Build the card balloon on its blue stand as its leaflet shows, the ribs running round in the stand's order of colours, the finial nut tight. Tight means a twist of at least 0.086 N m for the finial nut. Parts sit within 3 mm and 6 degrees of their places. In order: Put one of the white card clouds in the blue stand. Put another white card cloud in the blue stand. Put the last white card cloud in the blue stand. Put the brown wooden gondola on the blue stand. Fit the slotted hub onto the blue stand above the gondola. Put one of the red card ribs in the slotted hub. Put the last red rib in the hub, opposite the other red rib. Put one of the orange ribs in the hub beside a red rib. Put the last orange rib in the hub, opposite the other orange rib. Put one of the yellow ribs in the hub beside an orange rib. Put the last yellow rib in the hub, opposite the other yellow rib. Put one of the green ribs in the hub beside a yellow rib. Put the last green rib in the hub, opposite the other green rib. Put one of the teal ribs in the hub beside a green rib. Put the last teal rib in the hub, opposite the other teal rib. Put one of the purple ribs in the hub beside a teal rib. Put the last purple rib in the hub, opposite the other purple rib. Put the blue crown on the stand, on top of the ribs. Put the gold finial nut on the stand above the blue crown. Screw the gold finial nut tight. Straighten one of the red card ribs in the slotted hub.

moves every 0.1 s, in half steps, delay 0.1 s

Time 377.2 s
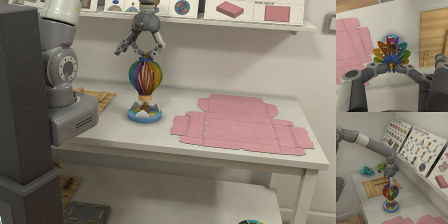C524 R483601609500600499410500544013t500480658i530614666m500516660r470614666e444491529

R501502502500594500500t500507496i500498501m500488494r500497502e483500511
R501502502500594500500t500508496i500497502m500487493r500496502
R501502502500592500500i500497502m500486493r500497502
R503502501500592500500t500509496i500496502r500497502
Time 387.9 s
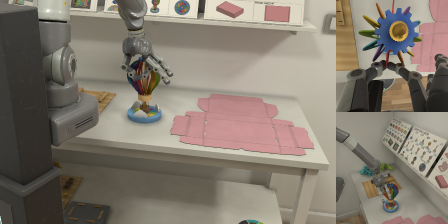C524 R480618592511598518597493478000t500477673i530612667m500496670r470613667e430485519

R497500502t500519493i500492505r500492505
R494500502i500492505m500479488r500492505
R494500502i500492504r500492504
R494502502
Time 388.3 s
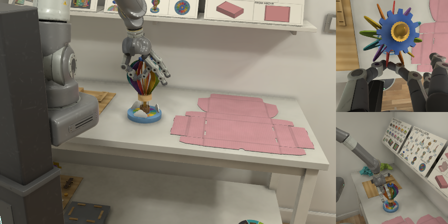C524 R479618592511598518597493478000t500477674i530603673m500496671r470603673e430485519

Rt500517493i500496502m500481489
R497500502t500516494i500497501m500482490r500496501
Rm500483490
Rm500484491
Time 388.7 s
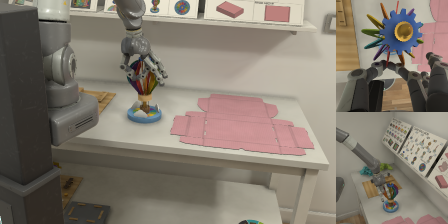C524 R478618592511598518597493478000t500477674i530597676m500496672r470597675e430485518

R500502500t500515494
hold
Rt500513495m500487493
Rt500511496m500490495
Rt500509497m500492497
Rt500508498m500494498
Rt500507498
Rt500506498m500495498
Rt500505498m500497499
Rt500501500m500506504
Rt500501500m500508505
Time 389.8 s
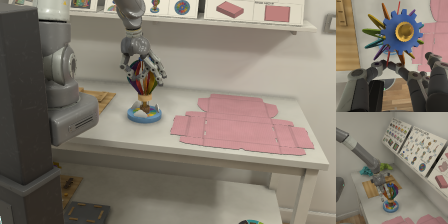C524 R478618592511598518597493478000t500476675i530595676m500497672r470594676e430485518

Rt500500501m500509505
Rt500499500m500508504
Rm500506503
Rm500499500
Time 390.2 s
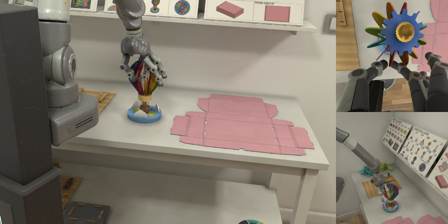C524 R478619592511598518597493478006t500476675i530595676m500506678r470594676e430485519

Rm500496498
Rm500495498
Rm500497498
hold
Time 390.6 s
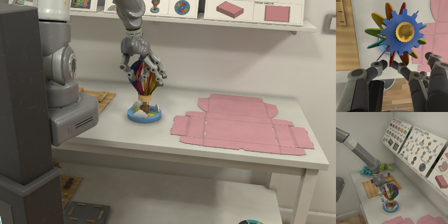C524 R478619592511598518597493478006t500476675i530595676m500505678r470594676e430485519

Rm500498498
Rm500498498
hold
Rm500500499
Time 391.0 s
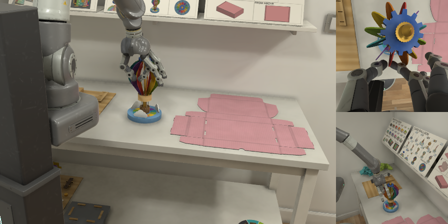C524 R478619592511598518597493478004t500476675i530595676m500503676r470594676e430485519

Rm500502501
Rm500503502
Rm500504503
R502500499m500503503
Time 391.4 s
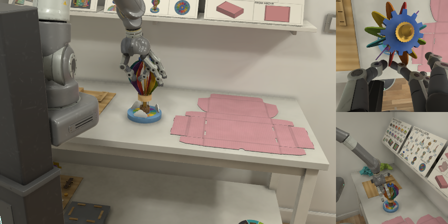C524 R478619592511598518597493478004t500476675i530595676m500504676r470594676e430485519

R503500498500496500500m500501502
R504500500500492500500m500499499
R506500498500492500500m500498498
R506500498500490500500m500498498
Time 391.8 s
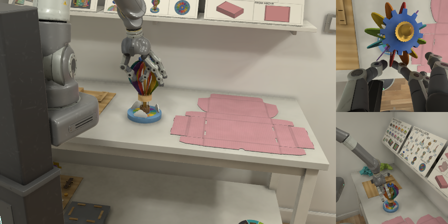C524 R479619592510598518598493481007t500476675i530595676m500506678r470594676e430485519

R506500498500488500500
R506500498500490500500
R506500498500490500500m500499499
R506500498500490500500
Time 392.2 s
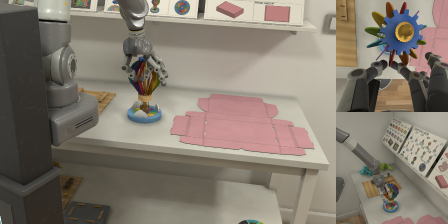C524 R480619592509598519599493489005t500476675i530595676m500504677r470594676e431485519

R506500498500492500500
R504500500500494500500
R503500501500496500500m500501501
Rm500502502
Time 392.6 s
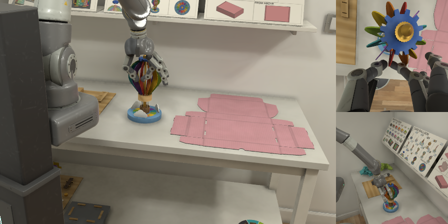C524 R481619592508598519600493495004t500476675i530595676m500503676r470594676e432486519

hold
Rm500501502
Rm500500501
Rm500499499
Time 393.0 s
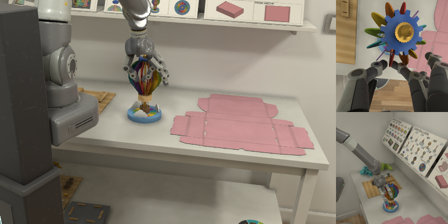C524 R481619592508598519600493496006t500476675i530595676m500505678r470594676e432486519

R498498497
R497496488
R496494479
R496492474m500500499
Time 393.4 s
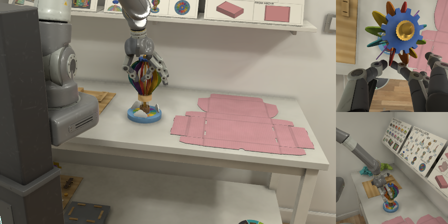C524 R481618591508598519600493496005t500476675i530595676m500504677r470594676e432485517

R495490477m500501499
R495492482m500502499
R497494488
hold
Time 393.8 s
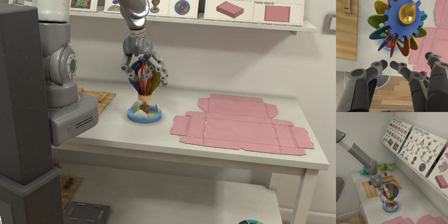C524 R480616586508598519600493496005t500476675i530595676m500505676r470594676e431484512

R501500497
hold
hold
Rt500503501i500530481m500507502r500531481
Rt500506501
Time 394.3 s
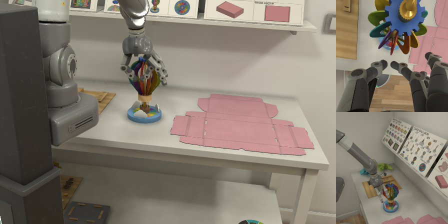C524 R480616585508598519600493496007t500476675i530596676m500506676r470595676e431483511

Rt500504499i500521486m500496498r500521486
Rt500502500i500508493m500503501r500507494
Rt500504500
Rt500503501i500502498m500505502r500504496
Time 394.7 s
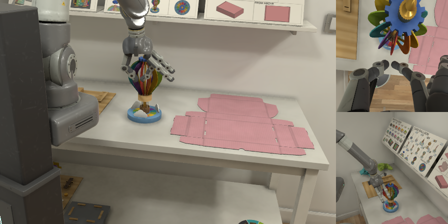C524 R480616585508598519600493496006t500480675i530623658m500509677r470621660e431483511

Rt500503501
Rt500501500m500497499
Rt500509497i500495504m500485494r500500499
Rt500501500i500501500m500499500r500504496
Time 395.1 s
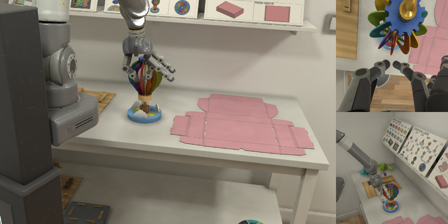C524 R480616585508598519600493496005t500483676i530624657m500511677r470620661e431483511

Rt500505498i500498502m500496498r500503497
Rt500499501i500503498m500507503r500503497
Rm500505502
Rt500497501m500507502r500503497
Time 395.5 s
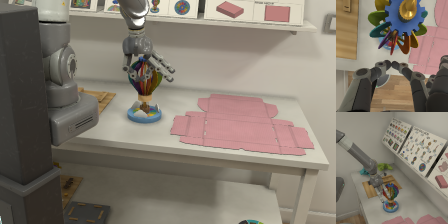C524 R480616585508598519600493496000t500486675i530624658m500509677r470618663e431483511

Rr500504497
Rr500505496
hold
Rr500505496
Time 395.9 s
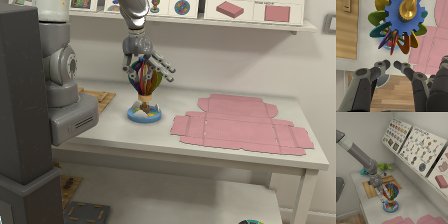C524 R480616585508598519600493496008t500483676i530625657m500514678r470620662e431483511

Rr500504496
hold
R502500499503498501500r500504496
R508500497510494501500
R514498496517490501500
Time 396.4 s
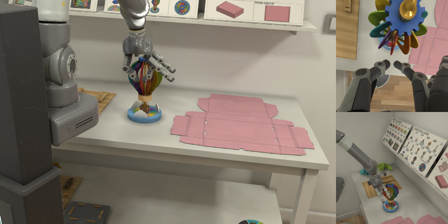C524 R480616585507598521600493497008t500483676i530625657m500515678r470621661e431483511

R517498494521486503500
R519500493523484502500
R522502493523486502500
R522502493523486502500r500505496
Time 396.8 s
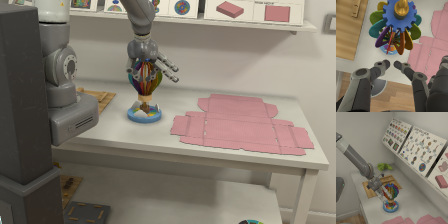C524 R484616584503593536600494507008t500483676i530625657m500515678r470621660e433483507

R523500495524484504500e527502497
R521500496525484506500r500503497e533504500
R524500497525484506500e539508506
R523502499525484506500
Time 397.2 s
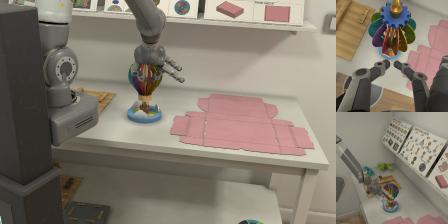C524 R489616583495585552598495517008t500483676i530625657m500515678r470625657e439484507

R521504503525484506500
R513506513520488506500
R502510525512492504500
R493510530
